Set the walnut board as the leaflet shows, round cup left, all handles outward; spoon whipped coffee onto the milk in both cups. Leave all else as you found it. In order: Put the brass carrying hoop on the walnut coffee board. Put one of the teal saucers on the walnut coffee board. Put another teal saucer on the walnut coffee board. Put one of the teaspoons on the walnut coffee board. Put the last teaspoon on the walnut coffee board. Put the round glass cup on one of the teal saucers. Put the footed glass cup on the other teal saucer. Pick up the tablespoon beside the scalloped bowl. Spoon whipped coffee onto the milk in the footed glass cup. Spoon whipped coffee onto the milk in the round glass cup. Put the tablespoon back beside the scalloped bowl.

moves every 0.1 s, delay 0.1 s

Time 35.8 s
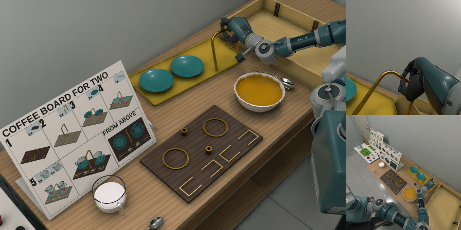C547 R546738583452555568469416545000t518535606i519555608m507545563r490543556l478542551e650695522

R508477489511500507500
R506476487510499506500
R500478482508497506500
R493482476507494505500
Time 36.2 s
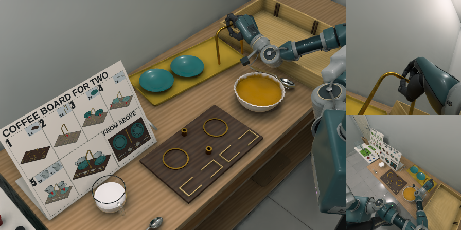C547 R549729578446539575477408532000t517535606i519555608m507545563r490543556l478542551e654695520

R484489472504491503500
R479495469502489502500
R476498467501488501500
R475498466501487501500
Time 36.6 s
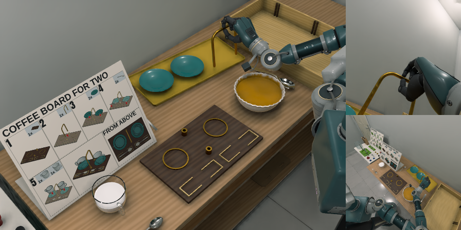C547 R542725567435533569478406524000t517535606i519555608m507545563r490543556l478542551e654696520

R475498467501487501500
R476498467501487501500
R476498467501487501500
R476498467502488501500
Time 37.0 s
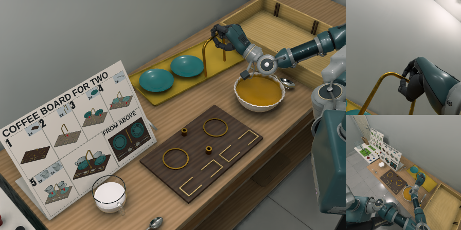C547 R532724553423531556475405518000t517535606i519555608m507545563r490543556l478542551e650698523

R475498466502488500500
R475498467501487500500
R476498467501487501500
R476498467501487501500
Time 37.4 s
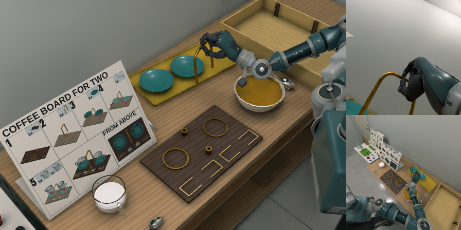C547 R521723539414530542473404512000t517535606i519555608m507545563r490543556l478542551e644700526

R475498467501487501500
R475498468501488501500
R476498468501488501500
R477497468501488501500
